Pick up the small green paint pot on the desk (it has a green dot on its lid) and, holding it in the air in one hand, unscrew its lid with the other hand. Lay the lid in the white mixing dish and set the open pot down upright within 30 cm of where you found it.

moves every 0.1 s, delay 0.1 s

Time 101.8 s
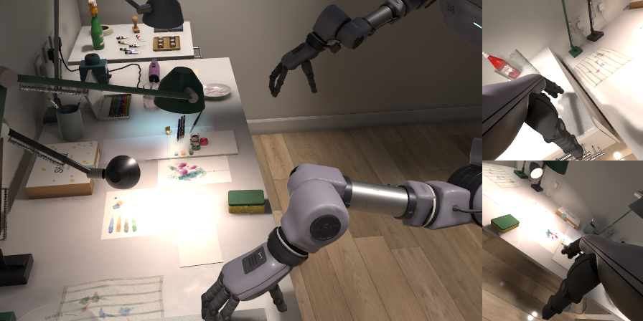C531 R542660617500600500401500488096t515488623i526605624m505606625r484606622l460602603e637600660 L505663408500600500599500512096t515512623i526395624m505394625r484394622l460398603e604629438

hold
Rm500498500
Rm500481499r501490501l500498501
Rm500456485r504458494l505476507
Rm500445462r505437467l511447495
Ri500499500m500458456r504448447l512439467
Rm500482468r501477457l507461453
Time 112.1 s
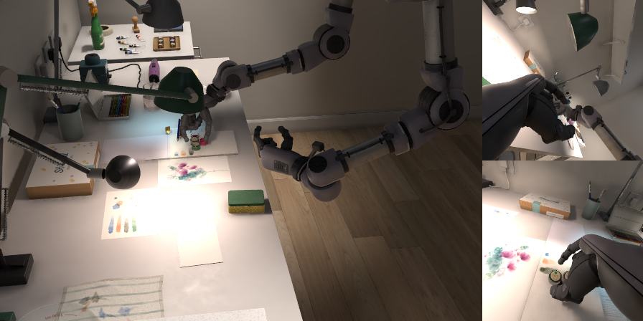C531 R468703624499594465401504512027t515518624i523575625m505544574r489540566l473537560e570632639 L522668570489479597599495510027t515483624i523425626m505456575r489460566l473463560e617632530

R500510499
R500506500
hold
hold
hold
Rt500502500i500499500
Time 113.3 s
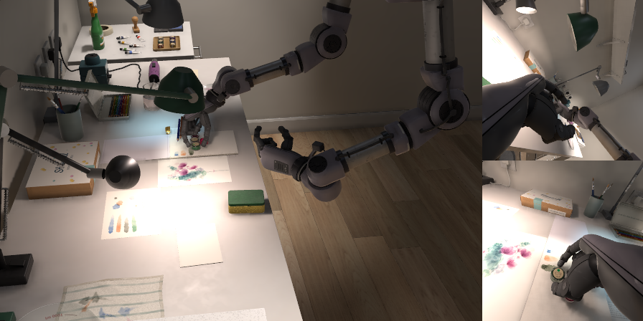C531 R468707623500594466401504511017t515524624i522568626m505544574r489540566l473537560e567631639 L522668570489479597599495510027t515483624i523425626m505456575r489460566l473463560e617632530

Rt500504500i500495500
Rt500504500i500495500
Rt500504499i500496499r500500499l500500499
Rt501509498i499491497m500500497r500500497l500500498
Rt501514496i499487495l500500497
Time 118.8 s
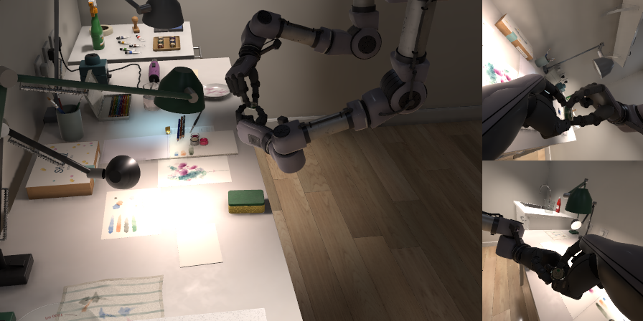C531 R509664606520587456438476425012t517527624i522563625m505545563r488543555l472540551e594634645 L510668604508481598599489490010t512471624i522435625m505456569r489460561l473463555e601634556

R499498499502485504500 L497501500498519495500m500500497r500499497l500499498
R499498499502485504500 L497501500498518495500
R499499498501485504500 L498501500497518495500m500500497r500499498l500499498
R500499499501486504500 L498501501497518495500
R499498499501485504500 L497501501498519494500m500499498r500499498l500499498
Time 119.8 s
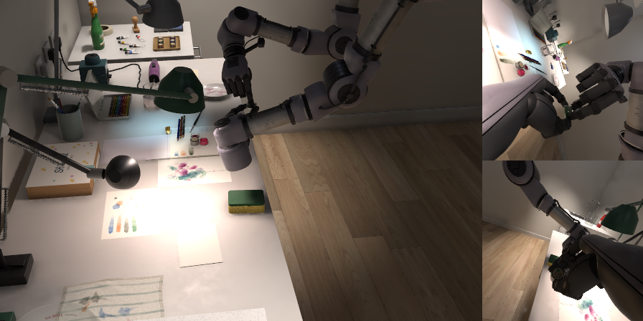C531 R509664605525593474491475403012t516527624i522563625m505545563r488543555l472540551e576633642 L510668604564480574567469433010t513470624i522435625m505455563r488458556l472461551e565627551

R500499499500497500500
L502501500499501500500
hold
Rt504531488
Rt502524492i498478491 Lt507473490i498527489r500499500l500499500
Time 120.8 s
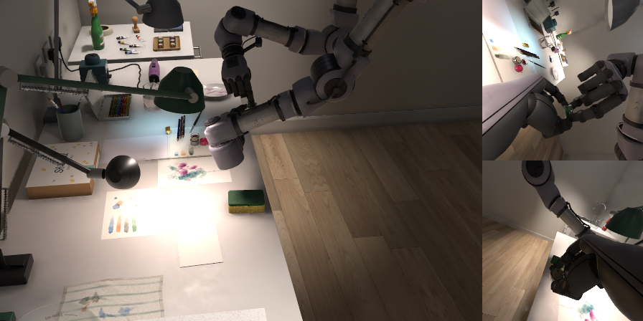C531 R509664605525594475496475403016t517524625i522565625m505545563r488543555l472540551e574633641 L510669603569480569562468429010t515470624i522434625m505455563r488457556l472460551e557623551

Rt500498500i500503500 Lt504483495i499518494
Rt500494500i501507500m500499503r500499503l500499502
Rt499494500i501509500m500499507r500497506l501498505 Li499517494
Rt499497500i501506500m500498507r500498507l501498506
Rt499500500i500501500m500500506r500498506l500499505 L500500500500499500500
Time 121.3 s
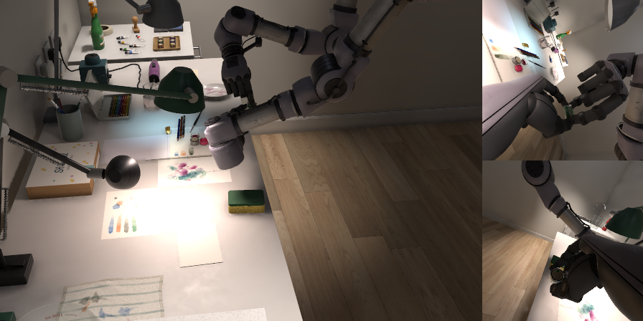C531 R509664605525594475496475403024t516519624i523573625m505544568r488541559l473538554e574633641 L510669604569480569562468429011t515471624i522434625m505455563r488457556l472460551e557623551

R500500501500505499500m500500505r500500505l500500504 L500500499501493502500t503484495
R501501502499511497500t499501500r500500503 L501500498502486504500
R503501502498514496500r500500502 L504501498502483504500
R501501501499514496500m500500501 L504500499502483504500i499516495
R499500501499514496500 L502499498502483505500
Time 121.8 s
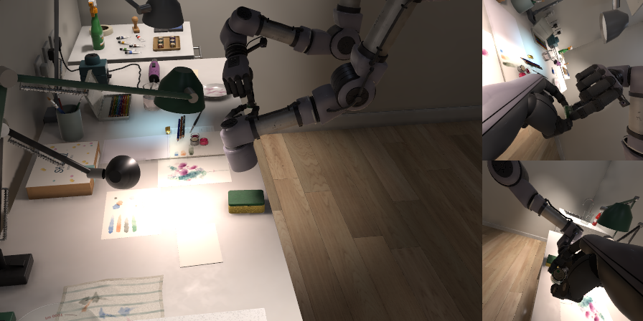C531 R510664606525592470480474405023t515520624i523572625m505543574r489540566l473538559e578634644 L510669604555481581577473442011t515471624i522434625m505455563r488457556l472460551e570629551

R500501501499514496500 L502500498502483505500
R501501502499513496500 L503500500502484504500
R501500501498514496500 L503500500502483504500
R500500501498514497500 L503500499502483505500
R501501501499513497500 L503500499502484505500
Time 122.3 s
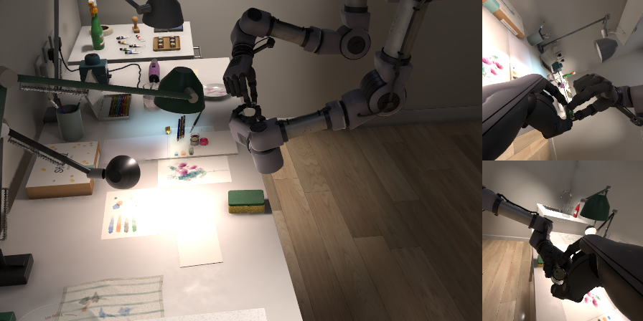C531 R510664606523589461454475415023t515520624i523572625m505543574r489540566l473538559e586634646 L510669603529483594593482468011t515471624i522434626m505455563r488457556l472460551e588633553

R501501501499513496500 L502500499502483504500
R501500501499514496500 L502500500502483504500
R501500501499514496500 L503501501501483505500
R501501501498514496500 L503501500501483505500t502484495
R501501501498514497500 L503500500502483505500
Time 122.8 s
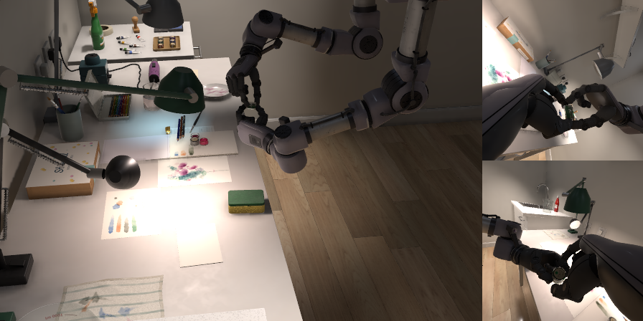C531 R510664606519587454432477430023t515520624i523572625m505543574r489540566l473538559e595634645 L510669603500482598600492499011t515471624i522434626m505455563r488457556l472460551e602634556

R501501501499512497500 L503500501502485504500
R500500500500508498500 L502500501502491502500
L500500500501497501500
R500500500500500500500
hold
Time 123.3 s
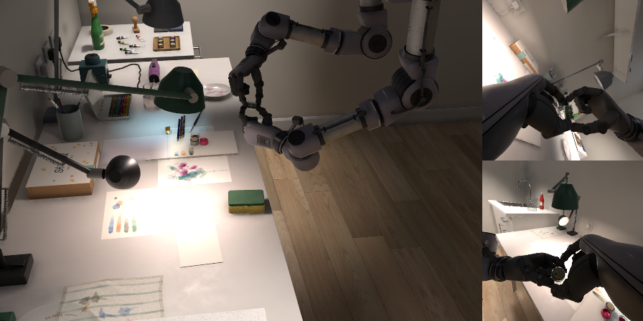C531 R510664606515585450422479441023t515520624i523572625m505543574r489540566l473538559e601632642 L511669603483479596599496516011t514471624i522434626m505455563r488457556l472460551e608633558

hold
hold
hold
R499500500499500501500t500504500i500497500
R499500500498500501500t500505500i499496500
R500500500499500501500t500505500i499496500
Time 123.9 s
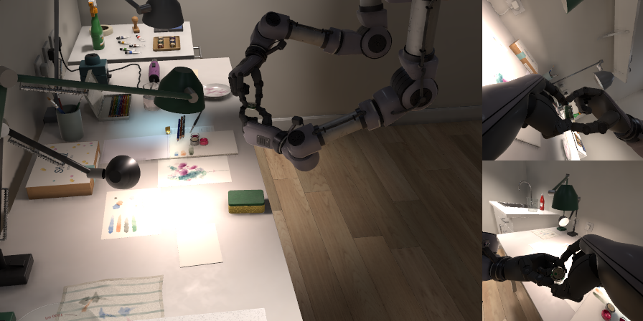C531 R510664606514585449422478441021t515522624i523571625m505543574r489540566l473538559e601633643 L511669603484479596599497516011t514471624i522434626m505455563r488457556l472460551e608633558

Rt500505500i499496500
Rt500504500i499496500 L500500500
Rt500504500i499495500 L500500501500501500500
R499500500501495501500t500501500i500499500 L499500501499507498500
R499500499502489503500t501508498i499494498m500500499r500500499l500500499 L498500500499513496500
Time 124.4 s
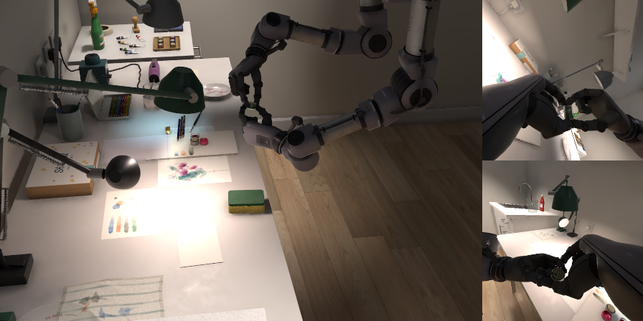C531 R510664606514585449423477441014t515526625i522566626m505543574r489540566l473538559e601633643 L511669603485479597599496514011t514470624i522434626m505455563r488457556l472460551e608633558

R498499498502486503500t502515496i499488496m500500497r500500497l500500497 L496499499498516496500
R498499498502486503500t502518495i499484495 L497499499498517495500
R498499499503486503500i499485495m500500497r500500497 L497500500498517495500
R499499499503486503500t502518495i499484495m500500497r500500497l500500498 L498500501498517495500
R499499499502486503500m500500497l500500498 L497500500498516495500
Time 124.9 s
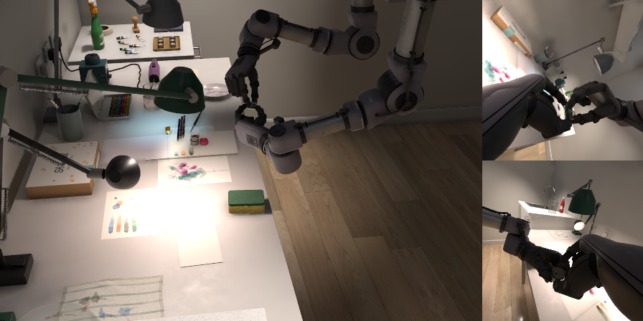C531 R510664606521588458442477422012t514527624i522564625m505543571r489540562l473538556e592634645 L510669603513482597598487484011t514470624i522434626m505455563r488457556l472460551e599634555

R499499499502486503500m500500497r500500497l500500498 L498500500498517495500
R499499498503486503500m500500497r500501497l500501498 L498500501498517495500
R499499498503487504500 L497500501498517496500
R499499499502487504500m500500497r500501498l500501498 L498501501498517496500
R500499499502486503500 L498501502498517496500
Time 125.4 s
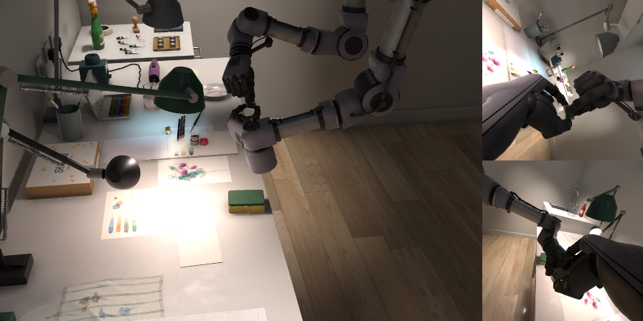C531 R509664606525592468465477409011t514528624i522564625m505543566r488541558l473539553e584634643 L510669603541482589587478456011t515470624i522434626m505455563r488457556l472460551e584633552

R499498498502486504500t504517495m500501498r500501498l500501498 L497500502498516495500
R499499498502487504500 L497500501498517495500
R500499498502487504500 L498501502498517496500
R499498498502487503500t503518495m500501499r500501499 L498500502498515496500
R500499499501492502500 L499500501499510497500
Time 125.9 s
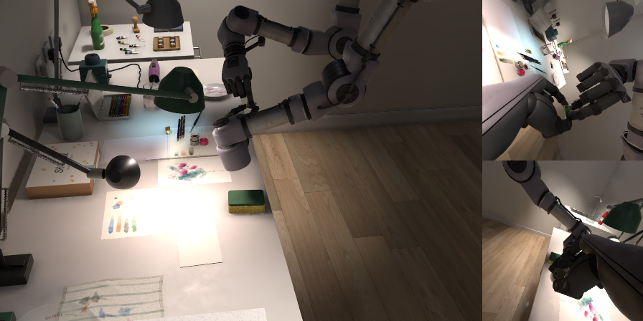C531 R509664605525594478491480402012t515527624i522564625m505544564r488542556l472540551e576633639 L510669604565480573567469432011t515471624i522434626m505455563r488457556l472460551e564627551

hold
hold
hold
Rt501513496i499488496
Rt500505499i499496499
